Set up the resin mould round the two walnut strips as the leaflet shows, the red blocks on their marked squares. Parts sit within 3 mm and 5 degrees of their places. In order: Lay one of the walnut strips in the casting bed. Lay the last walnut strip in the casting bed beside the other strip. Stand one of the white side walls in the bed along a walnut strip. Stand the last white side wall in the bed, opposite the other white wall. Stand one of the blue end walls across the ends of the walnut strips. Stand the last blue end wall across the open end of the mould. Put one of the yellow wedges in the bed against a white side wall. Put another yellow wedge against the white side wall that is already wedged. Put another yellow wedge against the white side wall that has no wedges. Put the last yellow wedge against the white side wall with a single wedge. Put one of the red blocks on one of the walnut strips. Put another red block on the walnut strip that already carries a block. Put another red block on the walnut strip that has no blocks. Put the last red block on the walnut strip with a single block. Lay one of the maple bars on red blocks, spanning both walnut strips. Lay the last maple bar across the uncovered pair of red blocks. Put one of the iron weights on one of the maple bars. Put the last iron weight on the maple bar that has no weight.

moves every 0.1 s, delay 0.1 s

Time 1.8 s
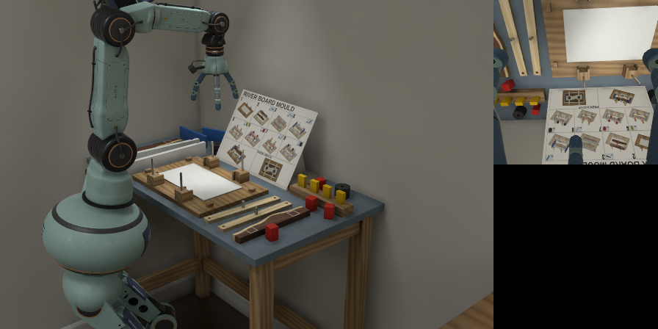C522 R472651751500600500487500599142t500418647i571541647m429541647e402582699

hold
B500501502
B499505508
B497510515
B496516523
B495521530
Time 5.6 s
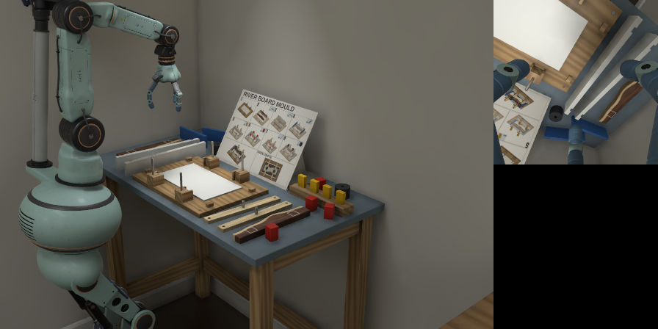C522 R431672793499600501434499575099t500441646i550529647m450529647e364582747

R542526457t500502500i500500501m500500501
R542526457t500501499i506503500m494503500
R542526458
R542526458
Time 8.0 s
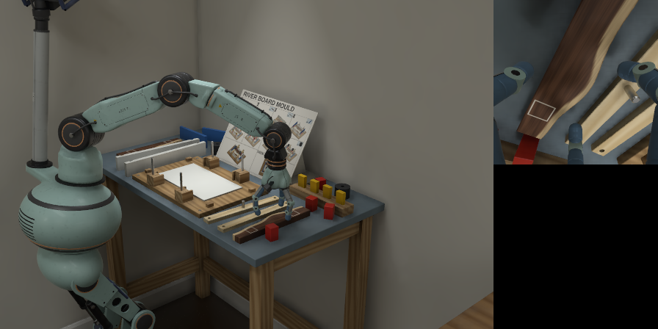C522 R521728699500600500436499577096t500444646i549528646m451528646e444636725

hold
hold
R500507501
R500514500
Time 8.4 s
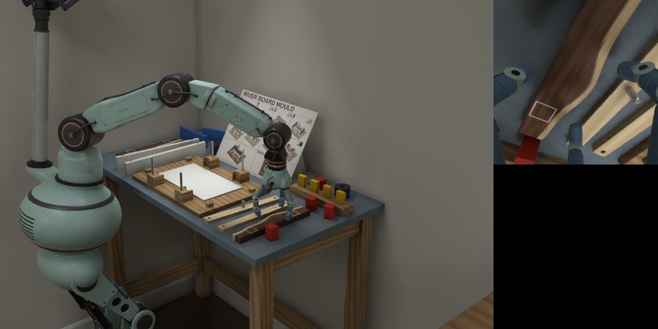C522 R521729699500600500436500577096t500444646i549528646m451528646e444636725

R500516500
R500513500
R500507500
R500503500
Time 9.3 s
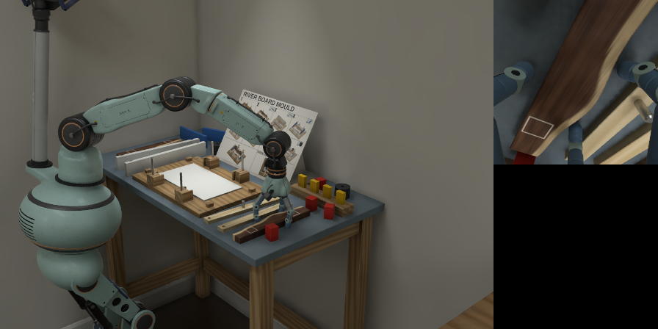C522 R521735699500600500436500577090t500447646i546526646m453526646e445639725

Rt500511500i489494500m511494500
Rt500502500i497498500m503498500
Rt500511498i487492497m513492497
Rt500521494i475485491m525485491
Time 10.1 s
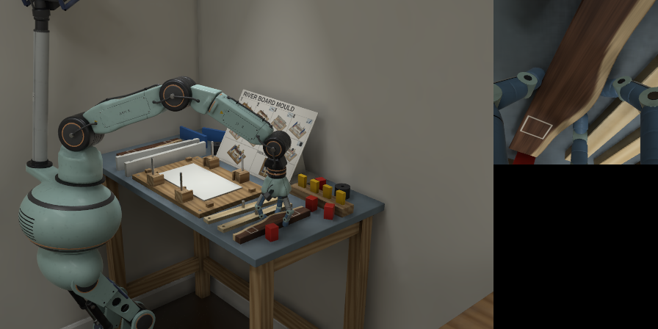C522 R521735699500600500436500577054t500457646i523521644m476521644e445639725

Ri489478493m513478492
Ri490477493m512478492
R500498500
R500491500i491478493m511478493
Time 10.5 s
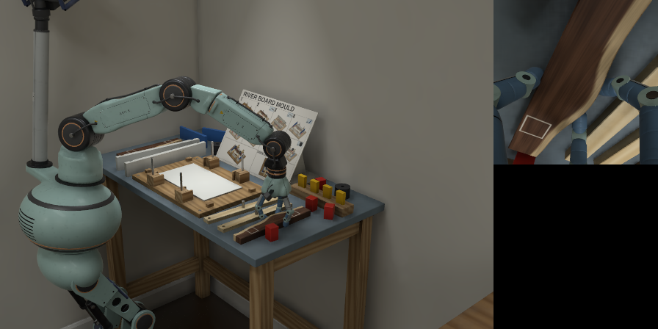C522 R521735699500600500436500577054t500455646i523519644m476519644e445638725

R499481502
R496471509500501500500i492479493m509478493
R491466519500503500500i492479493m508478493
R483469534499511500500i493479493m507478493
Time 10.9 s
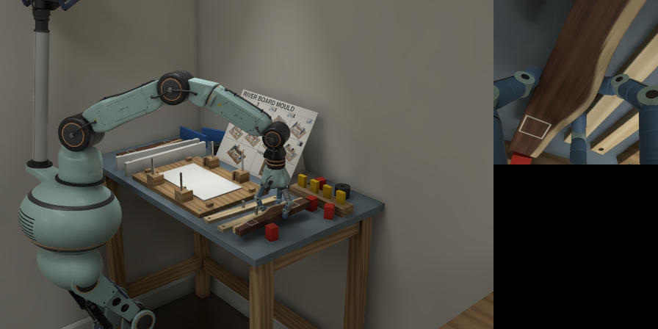C522 R519724703500600501438500578054t500454646i524517644m476518644e441630728

R476476546499520501500m506478493
R472485553499528501500i494479494m505478494
R469492554499534501500
R463497550499537501500i496478494m504477494
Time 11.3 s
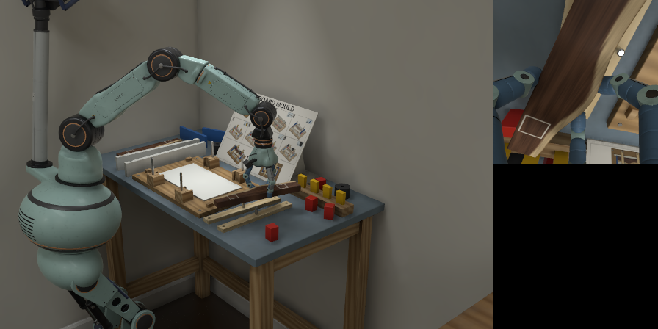C522 R507717724500600499472501596055t500453646i524517644m476517644e432614740

R457499545500537501500
R452501540500537501500
R448503536500537502500
R445504531500537502500
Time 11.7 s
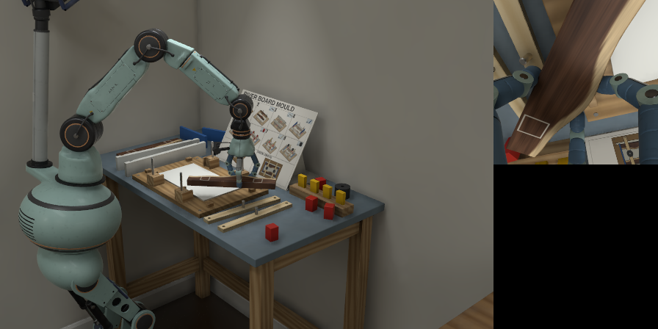C522 R487718742499600499527502596055t500453646i524516644m475517644e419603750

R443506527500537502500
R442507525500534502500
R443508524500530502500
R450509520500521502500
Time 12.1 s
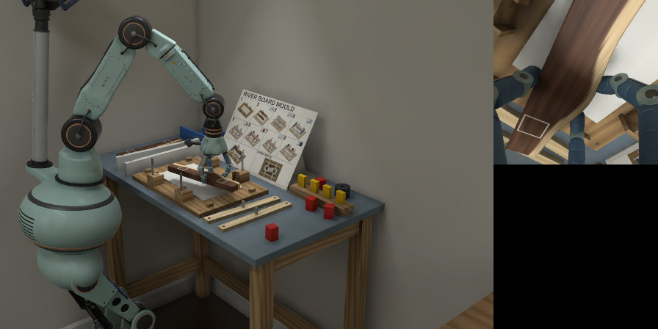C522 R462721754497600499570503571055t500453646i524516644m475516644e405594754

R460510516500511502500t500533490i497479494m504478494
R476509510500504501500
R488508505
R495505502
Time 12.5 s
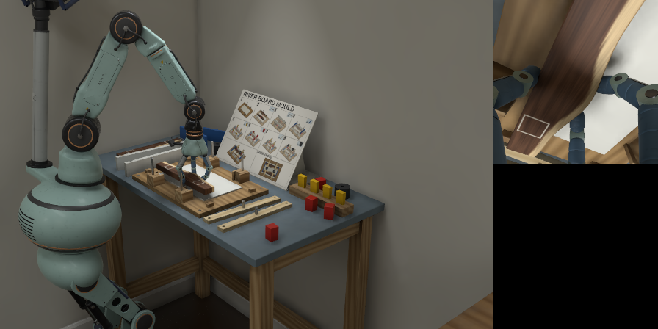C522 R450725758496600499577503563055t500453646i524516644m475516644e401592756

R499503501
R500501500501500501500
hold
hold
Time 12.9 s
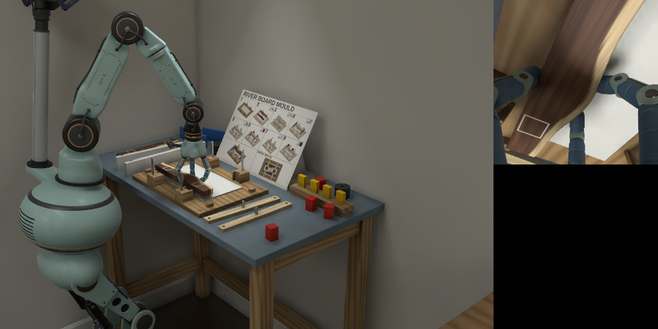C522 R450726759496600500577503564055t500453646i524516644m475516644e402593756

hold
R501504502499500500500
R502508503498500499500
R502508502
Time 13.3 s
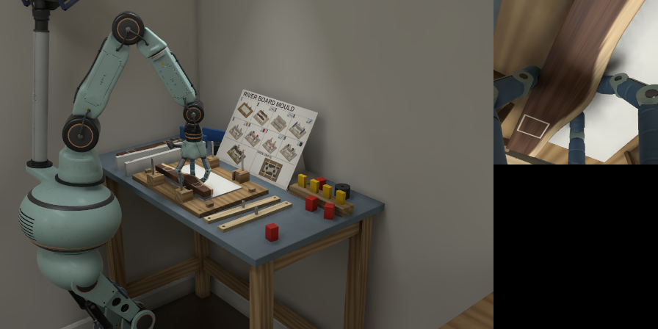C522 R450728759496600499577504563055t500453646i524516644m475516644e403593757

R501506501
R500503500
hold
hold
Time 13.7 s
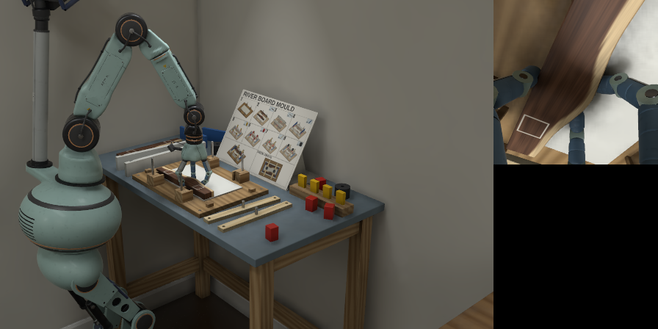C522 R450729759497600498577504563055t500452646i524516644m475516644e405594757

hold
R500501500t500518497i498490498m503490498
Rt500501500i499500500m501500500
Rt500498500i502501500m498501500
Rt500497500i504502500m496502500
Rt500493500i515507501m485507501
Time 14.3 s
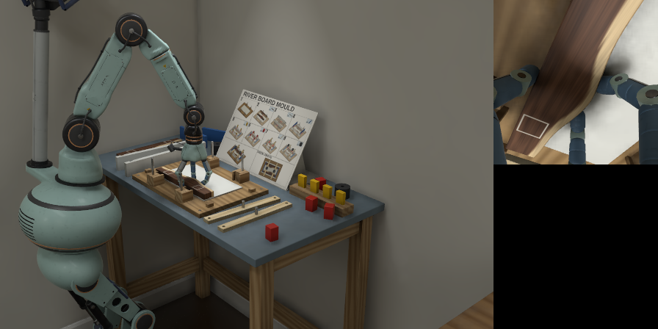C522 R450729759497600498577504563059t500449646i525517644m475518644e405594757

Rt500492500i519509502m481508502
Rt500497500i514506502m486506502
Rt500504500
Rt500507500
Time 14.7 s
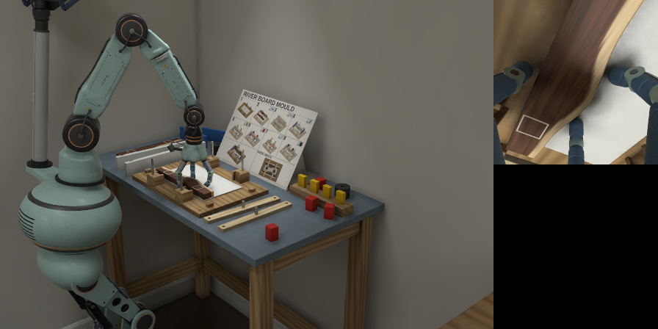C522 R450729759497600498577504563087t500443646i542525646m458525646e405594757

Rm497501500
hold
Rm497501501
hold
R500496501t500493500i507504500m491505500
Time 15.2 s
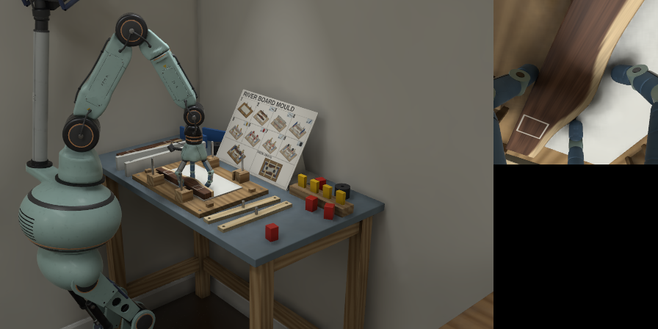C522 R450729759497600498577504564084t500449646i543525647m457525646e405594757

R500488501m489505500
R497479506m494503500
R492472515m499500500
R485474529500499500500m502499500
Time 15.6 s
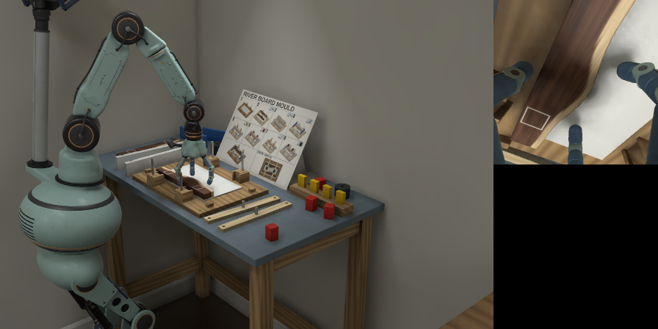C522 R449723761497600498577504563100t500442646i549528647m448530647e397591757

R478482543500497500500
R473491552500491501500
R471497555500482501500m501500500
R470500556501475500500
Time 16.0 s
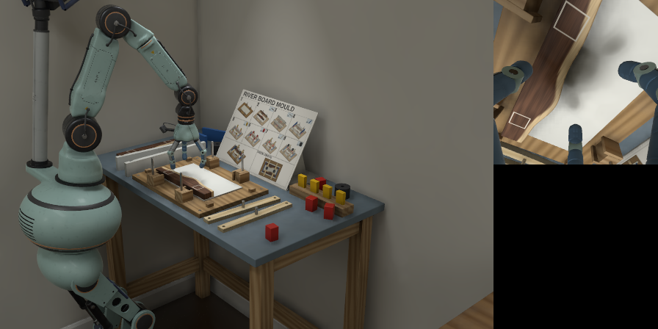C522 R440716780497600497570504571099t500442646i549529647m449529647e388588761

R470501556501470500500
R470501556501467500500
R470501556502466500500
R471501556502467501500
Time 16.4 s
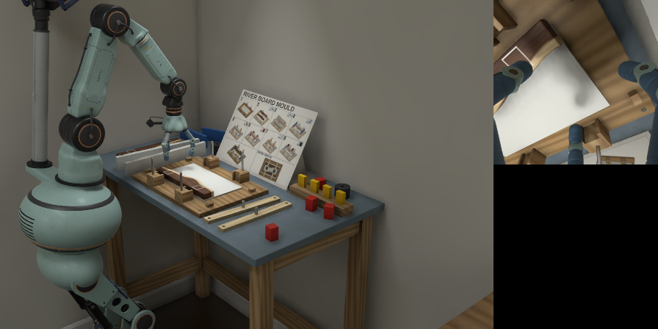C522 R427716804499600496533504594099t500442646i549529647m450529647e386589768

R470502556502466501500
R470502557502466501500
R471502556502466500500
R471502556502466500500
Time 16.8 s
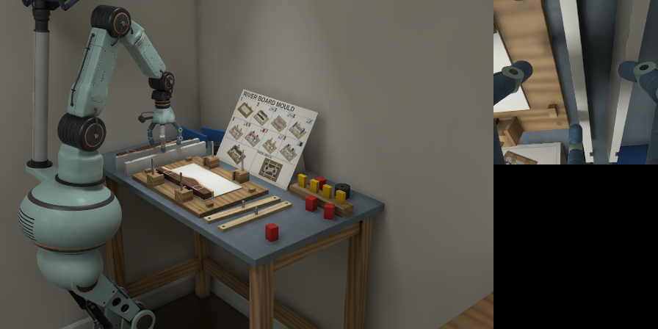C522 R414717828500600498484502599099t500442646i549529647m450529647e385592778

R470502556501467501500
R471504556501472501500
R472509553501479501500
R478516543501487501500
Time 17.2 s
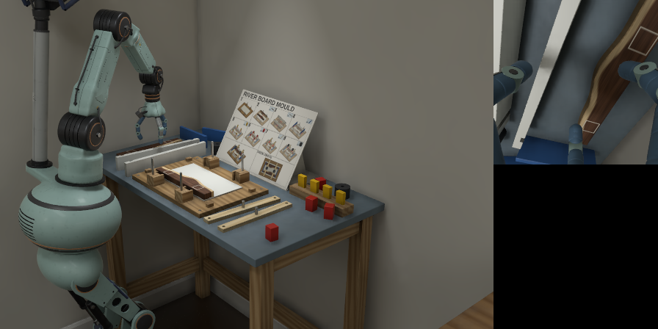C522 R402718852501600499443502582099t500442646i549529647m450529647e383599792

R485522530502494501500
R492522516
R497517506501499500500
R500510501
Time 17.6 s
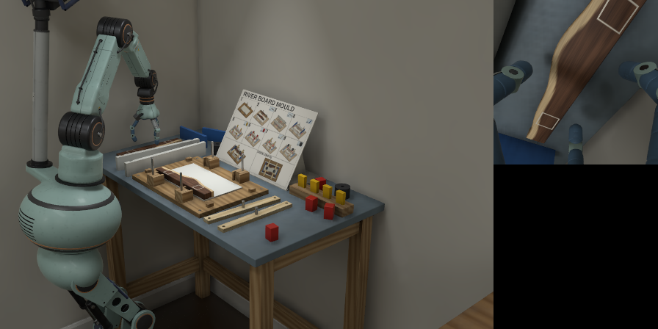C522 R396726863500600500436500577099t500442646i549529647m450529647e382605801

R500505500
hold
R500501499
hold
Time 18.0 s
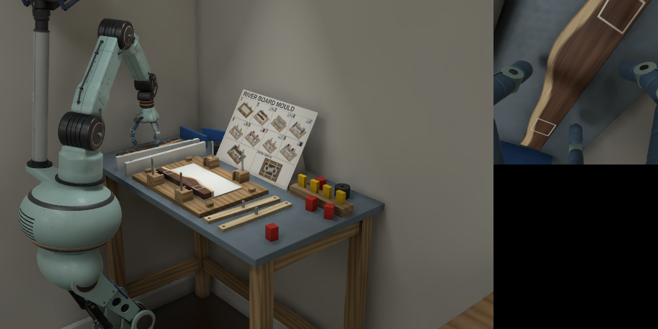C522 R396728863500600500436500576099t500442646i549529647m450529647e383606802

hold
hold
R501507500
R501514499500501500500
R501517499
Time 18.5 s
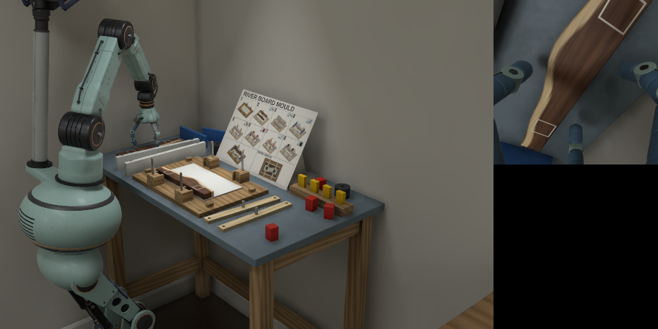C522 R396730863500600500436500577099t500442646i549529647m450529647e383607803

R500514500
R500508500
hold
hold
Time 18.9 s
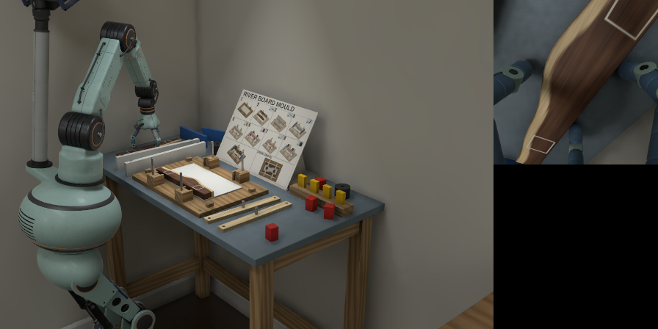C522 R397735863500600500436500577099t500442646i549529647m450529647e384609805

hold
Rt500512500i490494500m510494500
hold
Rt500510500i490494500m510494500
Rt500509500i491494500m510494500
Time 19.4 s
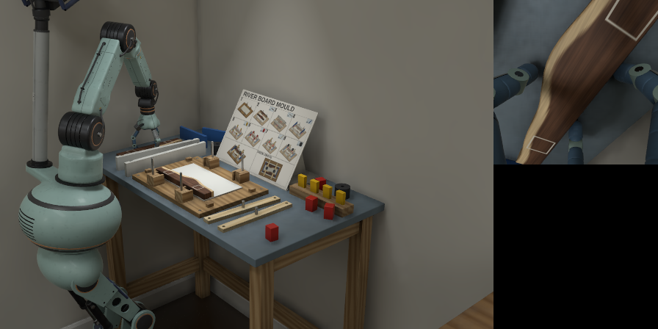C522 R397735863500600500436500577080t500452647i541524647m458524647e384609805

Rt500503500i495497500m505497500
Rt500512497i485491496m515491496
Rt500523493i474484490m526484490
Rt500529491i470481486m530481486
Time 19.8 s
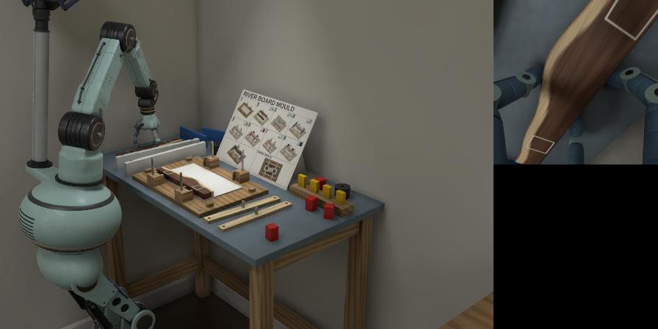C522 R397735863500600500436500577064t500456646i532521646m468521646e384609805

Rt500529491i479481490m520482490
Rt500530492i489480494m510481495
Rt500524494i502483499m498484499
Rt500519496i509485501m491487501
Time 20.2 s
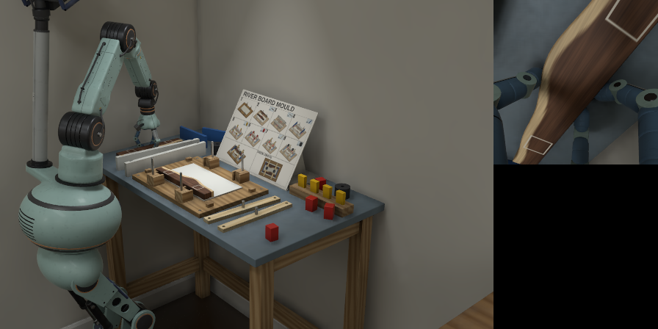C522 R397735863500600500436500577048t500456646i518519642m481519643e384609805

Rt500516498i511489502m489491502
R500496500t500512498i512494502m488495502
R500489500t500511499i511496502m490497502
R500478499t500512498i507495500m494495500
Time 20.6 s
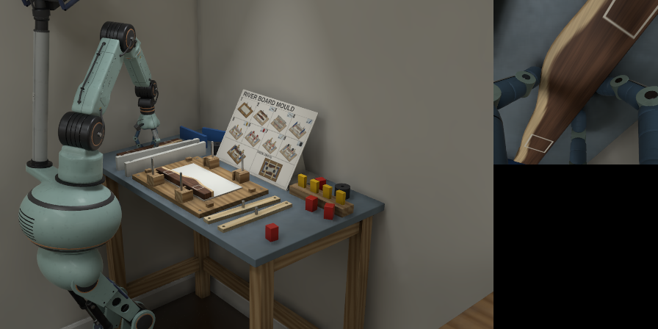C522 R397734863500600500436500577058t500455647i526519646m473519645e383608804

R501466497t500515497i494493497m506493497
R502459491t500521495i484488493m515488494
R505458481500501500500t500526493i479485491m521485491
R508466469500507500500i483484492m517486493
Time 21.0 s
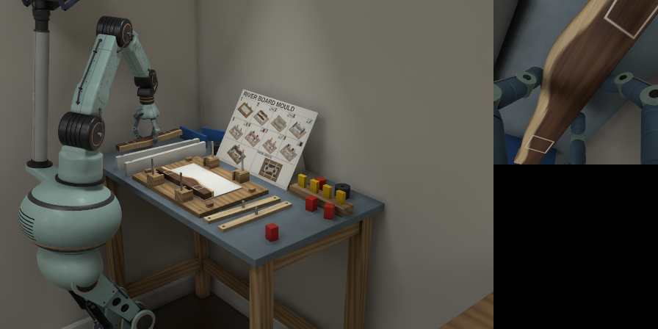C522 R397719860500600500436500577055t500456647i524520644m475519644e381599793

R511477457499515500500t500522495i494487497m507488497
R515487450499523500500t500517496i505489500m496491500
R520495450499530500500t500514498i509491502m491492502
R525500452498534500500t500512498i511493502m488494502
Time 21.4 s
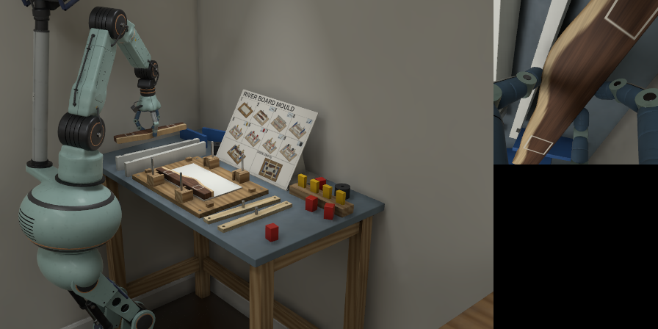C522 R403710841500600500459500591050t500456647i520519644m480519644e381591777

R530502455498534500500t500510499i511495502m488495502
R536503458498535500500t500509499i508496501m492496501
R539504461498535500500t500510498i500496499m500496499
R541505463499535500500t500514497i492493497m508493497
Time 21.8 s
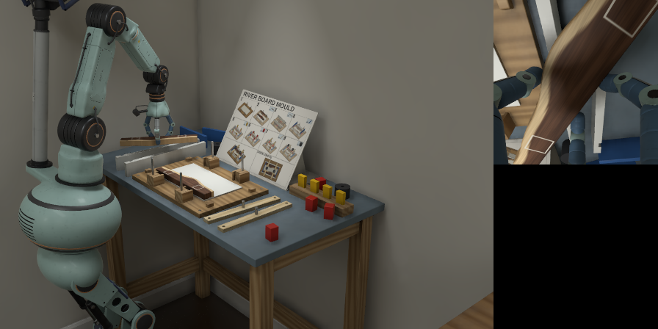C522 R416711822499600499509501600061t500455647i529520646m470520646e383589770

R544505466499535500500t500520496i485488494m515489494
R545505467498534500500t500522495i483486493m517487493
R546506467498533500500t500521495i487486494m512489495
R547506465499528500500t500517496i497490498m503491498
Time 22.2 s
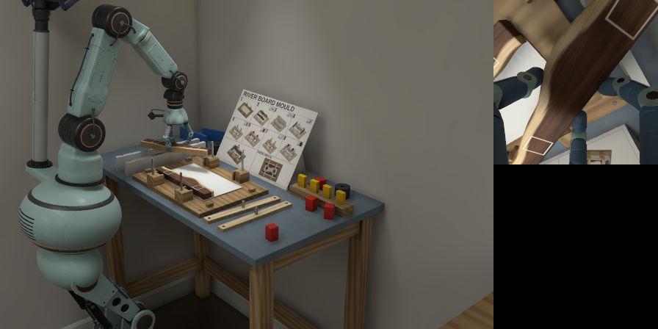C522 R435714807498600498557503582052t500456647i521520644m478520644e391591768

R549506464499519500500t500514498i504492500m496493501
R549508464499510500500t500511498i508493501m492494501
R547511466t500509498i509494501m491495501
R540513471t500508499i510495501m491496501
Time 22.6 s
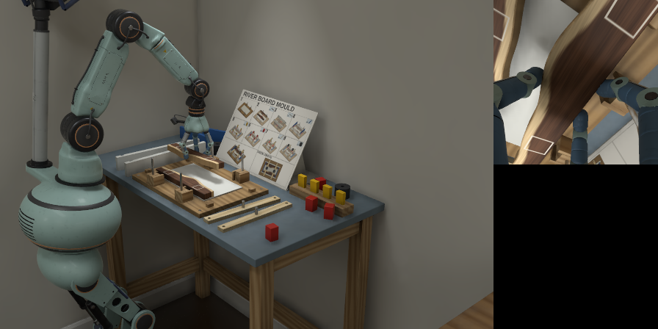C522 R455717792496600498576504565055t500456647i524520645m476520645e402595767

R530515478t500509499i502496500m498497500
R519515486t500513498i496494499m504494499
R509513494500500499500t500520496i487489495m513489495
R503509499t500525493i481485491m519485492
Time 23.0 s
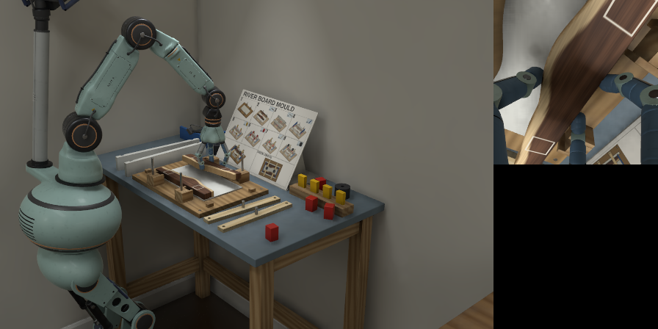C522 R466723783496600498576504565059t500456647i527521646m472520646e411600766

R500505500t500522494i485486493m515487494
Rt500518496i496488497m504491498
Rt500514497i505492501m495492500
Rt500511498i509493502m492493501
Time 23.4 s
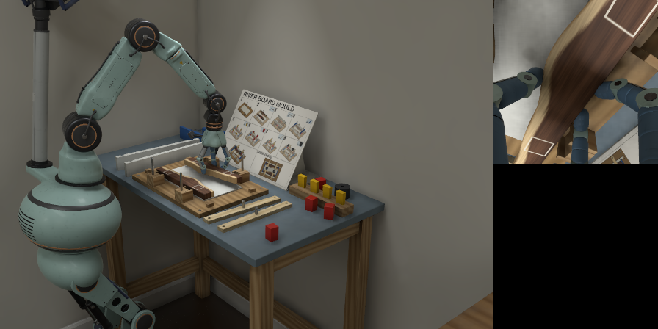C522 R467725783497600498576504565051t500456647i520520644m479520644e411600766

Rt500510499i511494502m490494502
Rt500508499i510495502m490496502
R500499500502500500500t500508499i507496501m492497501
R501498499506501500500t500511498i500494499m500494499
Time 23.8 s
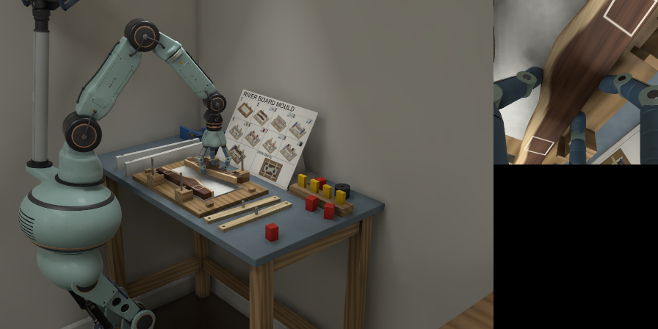C522 R467725783497600499576503565061t500455647i529520646m471520646e411600766

R501498498506502501500t500515497i492492497m508492497
R500498498503501501500t500521495i485488494m516488494
Rt500522494i483487493m517487493
Rt500521495i487487494m511489495
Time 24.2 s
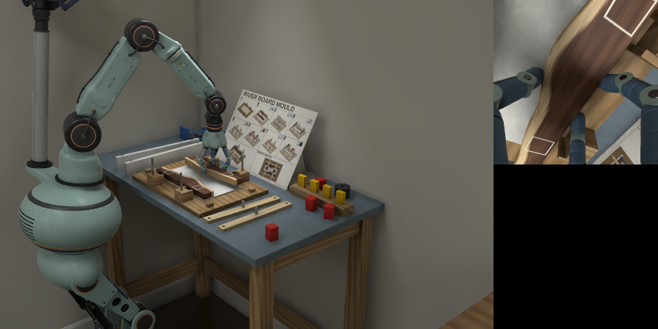C522 R467725783496600505577500564056t500456647i525521645m475519645e411600765

Rt500517497i498490498m502491499
R500502500501499500500t500512498i506492501m494493501
R499507500503498499500t500510498i509493501m491495501
R499509500503498499500t500509498i509495501m490496501
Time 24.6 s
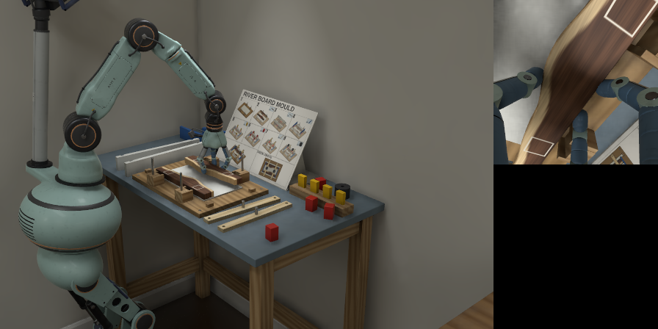C522 R467726783496600506576499565054t500456647i523520645m476520645e412600764

R500507500t500508499i508496501m492496501
R500504500t500512498i501493500m499493500
Rt500517496i491488496m510488496
Rt500526493i480483491m520483491
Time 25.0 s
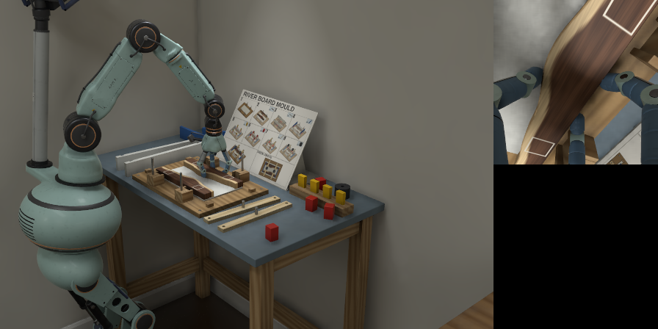C522 R467728783497600508575497566061t500455647i529520646m470520646e413601764

Rt500529492i477482489m523481489
Rt500527493i481485491m519485492
Rt500521495i496489497m505490497
R500498501t500517497i506491501m495493501
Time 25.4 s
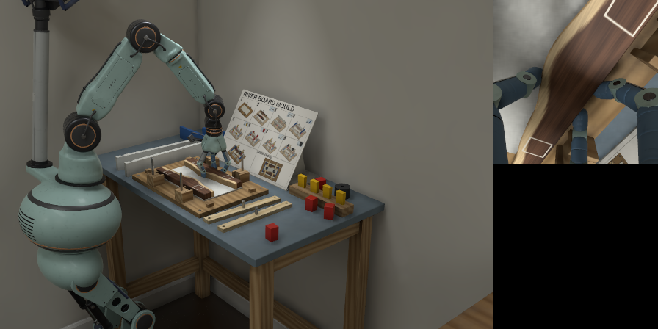C522 R467728783497600508575497566048t500456647i518519643m481518643e413601765

R500498500500501500500t500514498i510492502m490494502
R501498499500503500500t500511498i512493502m488495502
R501500499t500510499i511495502m489496502
R501502500t500509499i508496501
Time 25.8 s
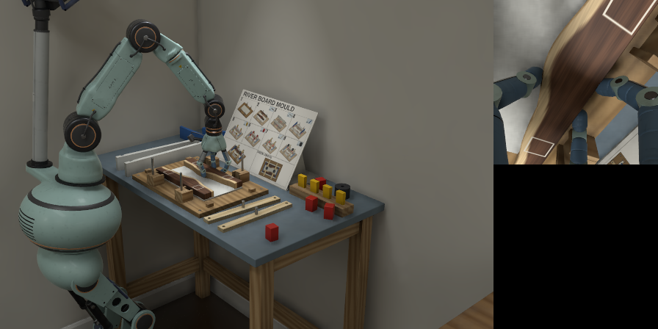C522 R467728783497600508577497564057t500455647i526519646m473520645e413601764

Rt500512498i500494499m500493499
Rt500516496i492490496m508489496
R500501500t500522495i484486493m516485493
Rt500523495i484485493m516485493
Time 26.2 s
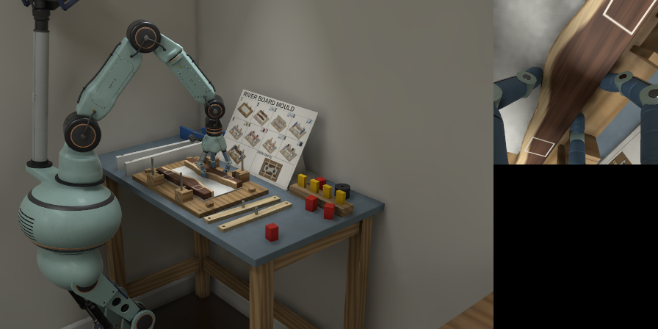C522 R467728783497600508577497564059t500456647i528519646m471519645e413601764

Rm513486494
R500501500t500512498i496494498m504494498
Rt500500499i504501501m496501501
Rt500498500i506501501m494502501
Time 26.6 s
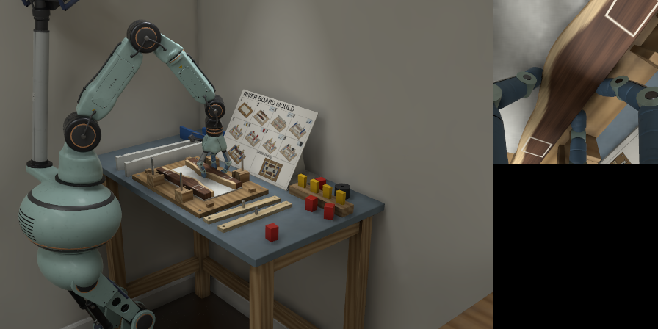C522 R467728783497600508577497564053t500456647i523520644m476518644e413601765

Rt500496500i508502501m493502501
Rt500490500i517506501m484507501
Rt500489500i520507501m484506501
Rt500495500i514504501
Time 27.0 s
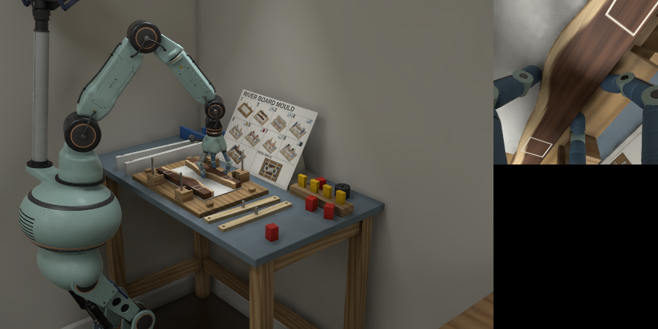C522 R467729783497600508577497564075t500448647i535524646m465523646e413601765

Rt500503500i506501500
R500495500
R500486500
R497478503
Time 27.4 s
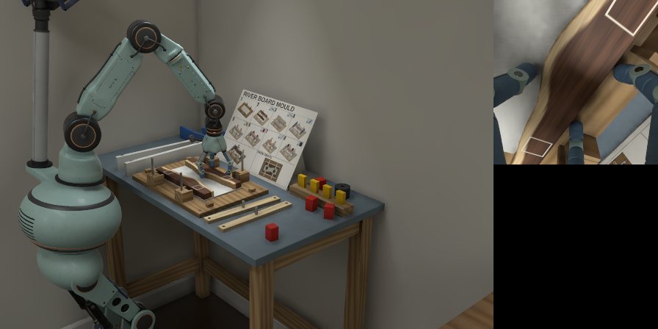C522 R467727783497600508577497564087t500448647i545526646m456526646e412600764

R491473507
R484474513500498500500
R476479520500494500500
R469486527499483500500
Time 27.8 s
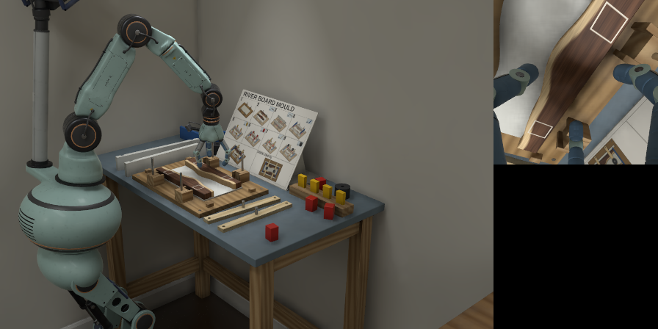C522 R462716787497600508575497566087t500448647i545526646m456526646e402594764

R464492531498468500500
R463497533498458499500
R463501533499455499500
R463503532499455499500
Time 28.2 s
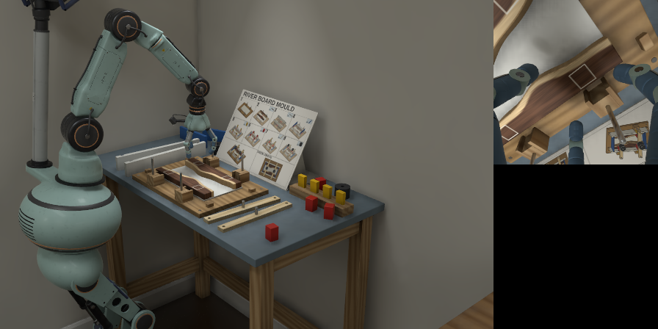C522 R447714800496600503535498594087t500448647i545526646m456526646e394591767

R463504532499454498500
R463505531500455498500
R463505531500455498500
R465505529501462498500
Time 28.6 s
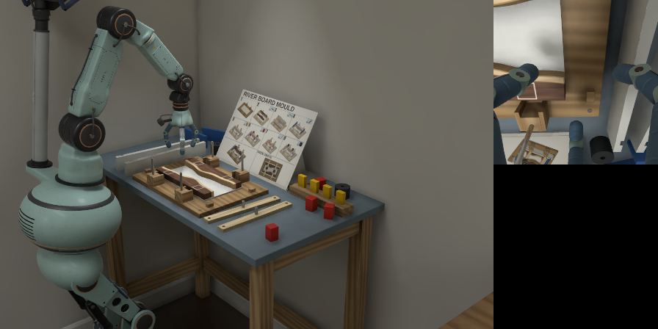C522 R431716814498600500468500595087t500448647i545526646m456526646e389591771

R468506527501473499500
R476507521501484500500
R486507513
R493505506
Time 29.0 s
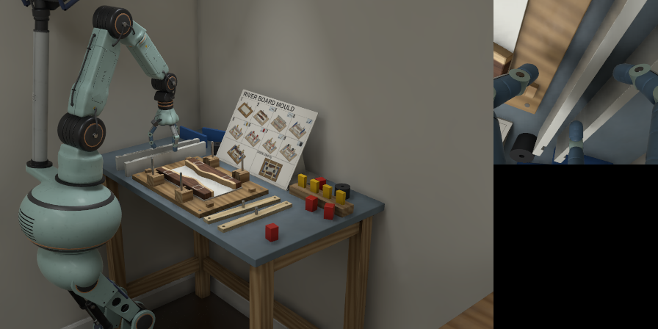C522 R419718824501600500436501577087t500448647i545526646m456526646e387592776

R497503502
R499502500500500500500
hold
hold
